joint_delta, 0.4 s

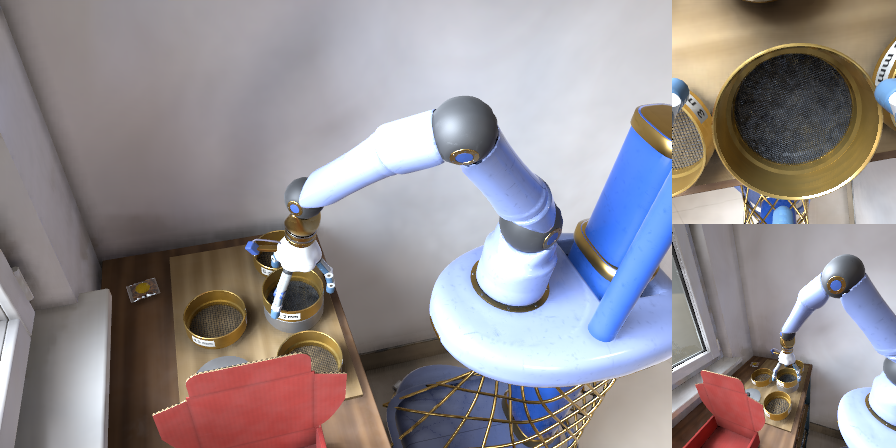R joints -21 34 -42 113 34 38 87, 495 -104 107, 10 -5 -99, -62 -78 -2, 137, tips 0 -78 148, 66 37 148, -66 37 147. Torso joints 525. Base. Camera 604 665 1005, -18 -71 -68, -97 22 2

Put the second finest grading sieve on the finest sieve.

R429395567643543291442505t500496499i505503499m496503499 B500500500
